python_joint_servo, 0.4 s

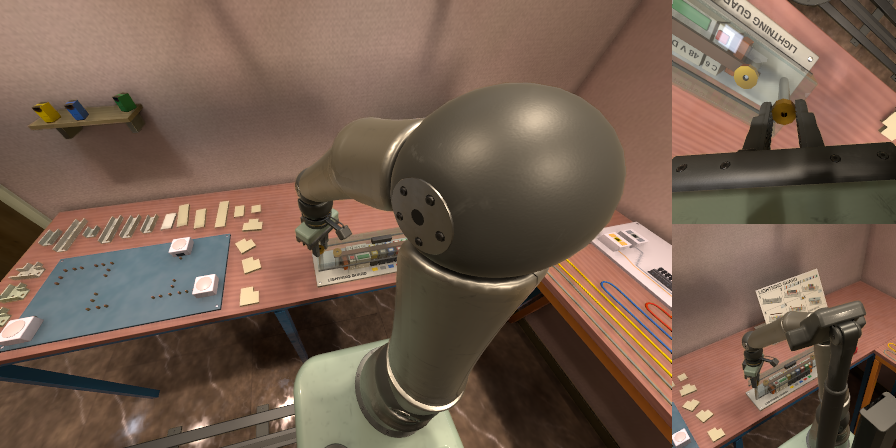R joints -58 4 -42 129 4 48 -26, 374 106 115, 0 0 -100, -64 77 0, 23. Torso joints 474. Base. Head -12 49. Camera 9 135 633, 65 -13 -75, -20 -98 0
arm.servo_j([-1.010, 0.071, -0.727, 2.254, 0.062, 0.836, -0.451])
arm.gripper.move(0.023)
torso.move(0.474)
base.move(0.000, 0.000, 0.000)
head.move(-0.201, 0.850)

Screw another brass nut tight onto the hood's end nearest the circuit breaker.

arm.servo_j([-1.033, 0.072, -0.753, 2.254, 0.065, 0.837, 0.425])
arm.gripper.move(0.000)
head.move(-0.200, 0.850)
